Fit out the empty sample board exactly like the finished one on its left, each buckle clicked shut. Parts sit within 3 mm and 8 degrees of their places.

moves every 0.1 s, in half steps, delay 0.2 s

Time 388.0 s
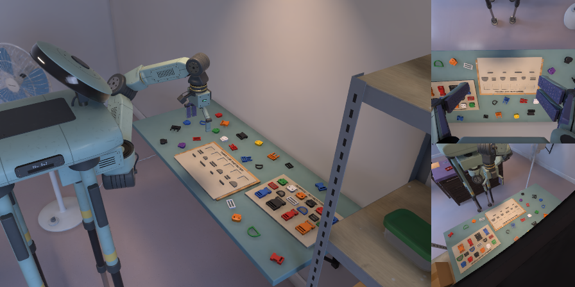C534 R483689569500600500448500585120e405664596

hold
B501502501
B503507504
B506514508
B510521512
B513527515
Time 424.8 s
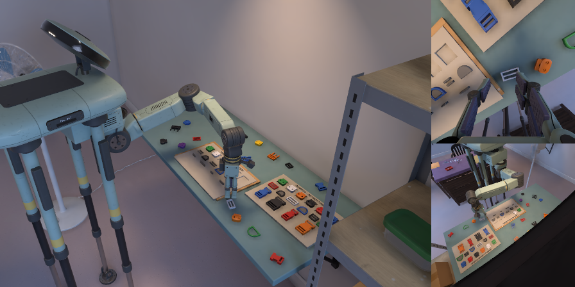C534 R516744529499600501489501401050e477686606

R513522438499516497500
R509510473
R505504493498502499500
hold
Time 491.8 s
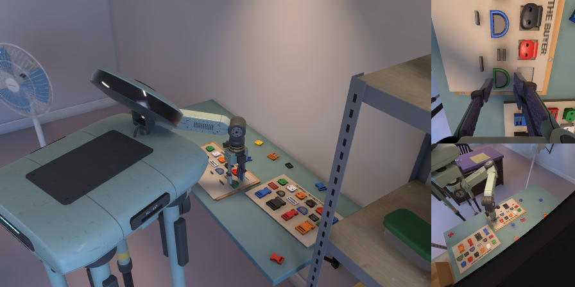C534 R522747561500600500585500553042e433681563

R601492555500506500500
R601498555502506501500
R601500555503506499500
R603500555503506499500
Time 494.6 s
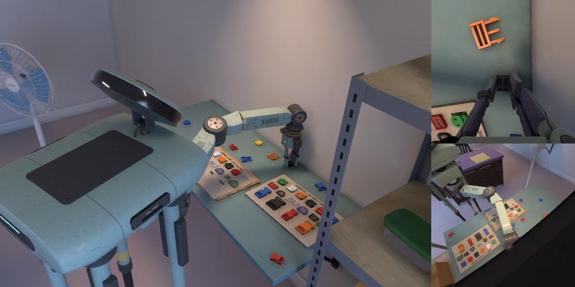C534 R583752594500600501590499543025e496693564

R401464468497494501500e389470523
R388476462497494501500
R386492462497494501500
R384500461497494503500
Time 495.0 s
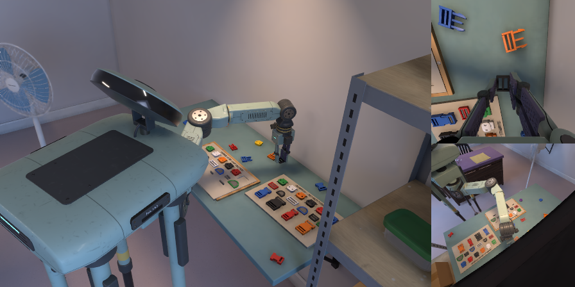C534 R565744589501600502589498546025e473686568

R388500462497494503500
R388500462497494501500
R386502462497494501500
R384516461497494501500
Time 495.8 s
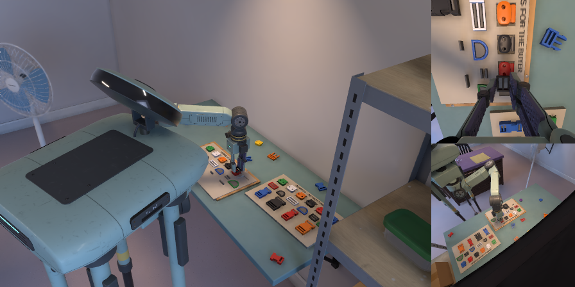C534 R517748573501600501585499553025e425683560

hold
R498502499
hold
hold
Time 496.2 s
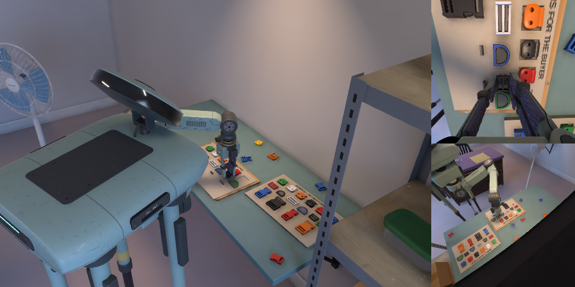C534 R512750571500600501584499554025e422683559

R500506500
R499512502
R499514502
R500514500
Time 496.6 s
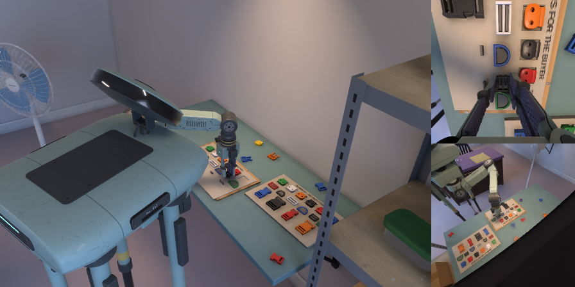C534 R512751571500600501584499554025e422684559

R500512500
R500508500
R500504500
hold
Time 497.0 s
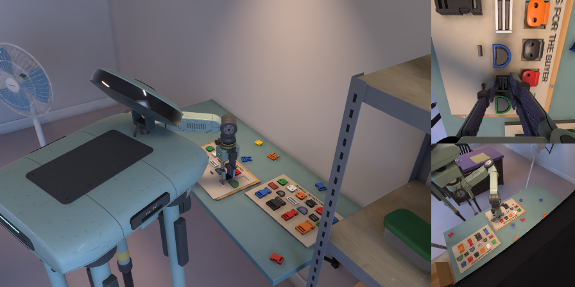C534 R512753571500600501584499554025e422685560

hold
R500502500500500500510
R500502500500500500506
hold
hold
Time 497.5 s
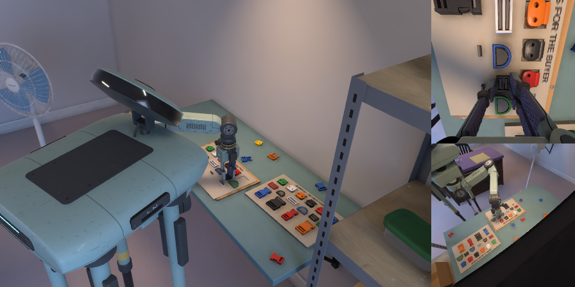C534 R512754571500600501584499554027e422685560

hold
hold
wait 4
R499486502
R502472501500502500518
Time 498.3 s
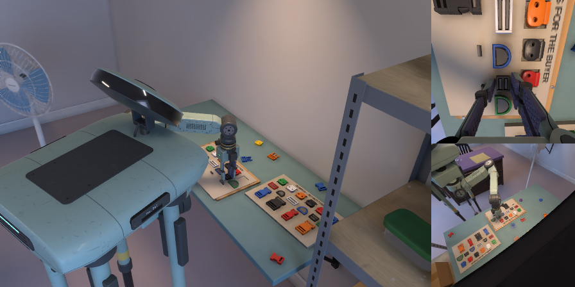C534 R512754571500600501584499554031e422685560

R513468499500514500500
R530472495499530502500
R551474491499552502500
R569474490500568500500
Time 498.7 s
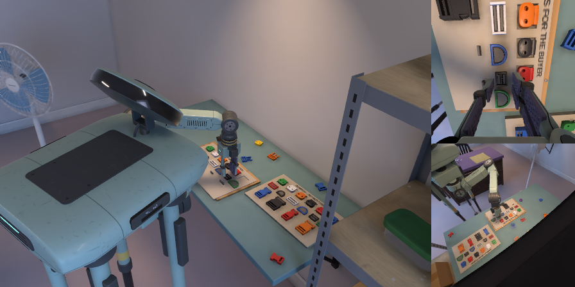C534 R515748571500600501590500544043e425683560

R576484488500576500500
R578494489500578500500
R578500489500576500500
R576500488500576500500
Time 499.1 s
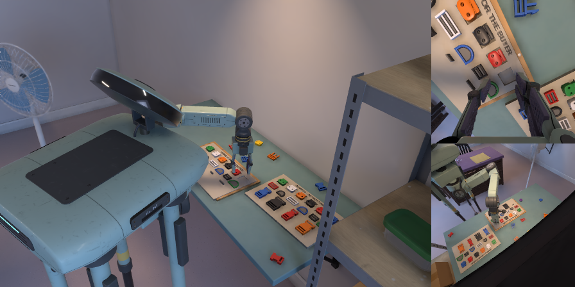C534 R530744568500600500600500491049e440685566

R576502488501576498500
R575502490501576498500
R576500488501576498500e576526510
R576500488500576500500
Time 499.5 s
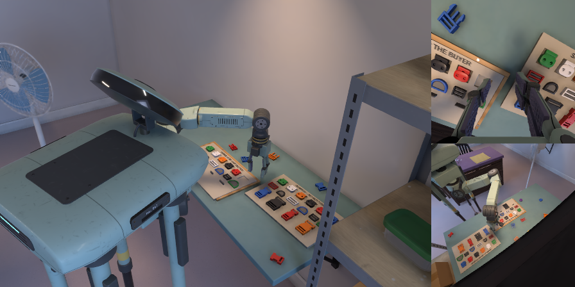C534 R547744566500600500579500438049e457689570

R576500488500578500500
R576500488501576498500
R576500488501576498500
R576500488501578498500
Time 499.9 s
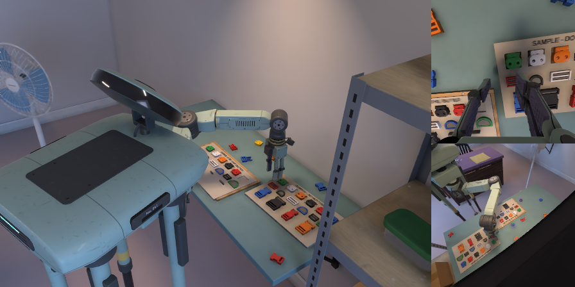C534 R564744563500600499532500405049e474693570

R576500488501578498500
R575500490503576499500
R575500490503574499500
R576502488501576498500
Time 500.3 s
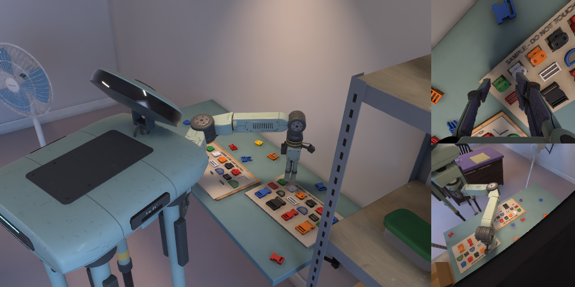C534 R580744561500600500475500403049e491695566

R578508489501578498500
R576518488501576498500
R578522489501576498500
R575524490501574498500
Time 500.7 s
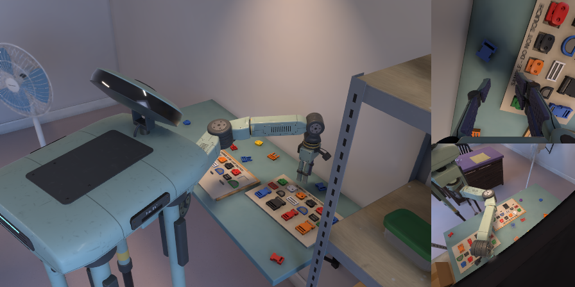C534 R597746558500600499427499432049e508697559

R560520492501560498500
R539512494502540496500
R520506499503520497500
hold
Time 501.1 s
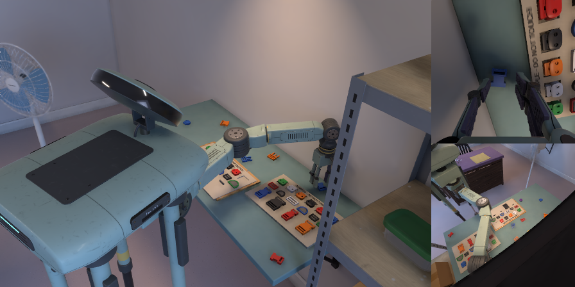C534 R610750556500600499405500470049e520700550

hold
hold
hold
hold
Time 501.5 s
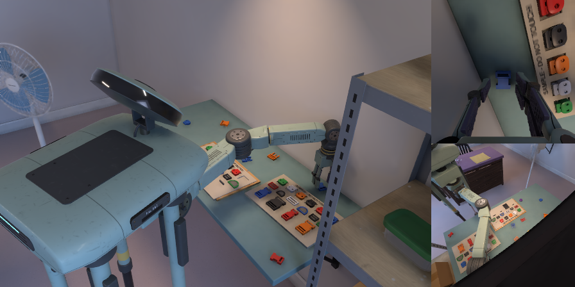C534 R611750556500600501404501473049e521700550

R500512500497500501500
R501526498
R501526498
R500516500500500500460
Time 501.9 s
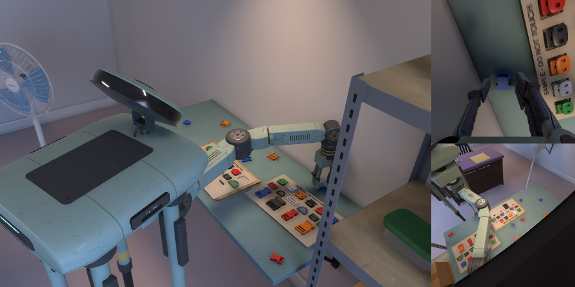C534 R611753556500600499404500473049e521701550

R499508502500500500460
R500506500500500500460
R500502500500500500460
R500500500
